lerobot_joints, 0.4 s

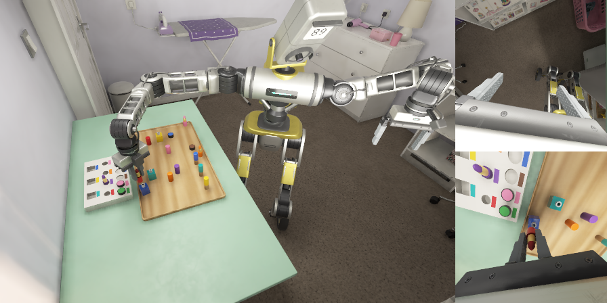R joints 85 73 -85 83 -91 90 -55, 441 -472 113, 0 1 -100, -90 44 0, 19. L joints 20 110 6 120 120 -102 31, 283 372 297, 0 0 -100, 0 -100 0, 110. Torso joints 338. Base. Camera 974 -52 781, -73 -13 -67, -19 98 3
{"right_j1.pos": 84.5, "right_j2.pos": 73.3, "right_j3.pos": -84.8, "right_j4.pos": 82.8, "right_j5.pos": -91.1, "right_j6.pos": 89.8, "right_j7.pos": -54.6, "right_grip.pos": 17, "left_j1.pos": 19.8, "left_j2.pos": 110.4, "left_j3.pos": 5.6, "left_j4.pos": 120.2, "left_j5.pos": 120.4, "left_j6.pos": -101.5, "left_j7.pos": 30.7, "left_grip.pos": 100, "t1.pos": 338.0, "forward.pos": 0.0, "left.pos": 0.0, "turn_left.pos": 0.0}

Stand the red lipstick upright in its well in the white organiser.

{"right_j1.pos": 86.6, "right_j2.pos": 63.0, "right_j3.pos": -87.7, "right_j4.pos": 50.0, "right_j5.pos": -90.7, "right_j6.pos": 88.5, "right_j7.pos": -77.2, "right_grip.pos": 0, "left_j1.pos": 19.7, "left_j2.pos": 110.5, "left_j3.pos": 5.7, "left_j4.pos": 120.1, "left_j5.pos": 120.5, "left_j6.pos": -101.6, "left_j7.pos": 30.7, "left_grip.pos": 100, "t1.pos": 337.4, "forward.pos": 0.1, "left.pos": 0.0, "turn_left.pos": 0.0}
